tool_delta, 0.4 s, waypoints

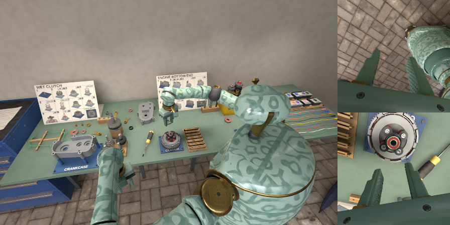R -5 684 675, -1 100 -1, -78 -1 -63, 36. L -194 695 291, 9 100 -5, 85 -5 53, 44. Base. Camera 865, 0 67 75, 100 1 0

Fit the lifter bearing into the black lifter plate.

R470493435500500500500 L500500500 B500500500
